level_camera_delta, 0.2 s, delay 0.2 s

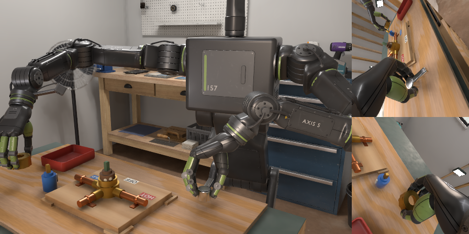R -403 325 794, 1 100 0, -10 0 -99, 49, tips 15 15 124, 21 78 125, 4 80 125, -13 72 122, -28 75 109. L 64 353 670, -10 94 -32, 95 0 -31, 25, tips 15 -28 124, 21 -69 125, 4 -67 125, -12 -63 122, -28 -65 109. Base. Camera 405, 0 26 97, 100 1 0

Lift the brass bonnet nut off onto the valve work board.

R479545508500514500485t502531492i500482497m500488498r500499500l500500500 L500500500500500500485t501483495i499513496m500503499r500500500l500500500 B500500500
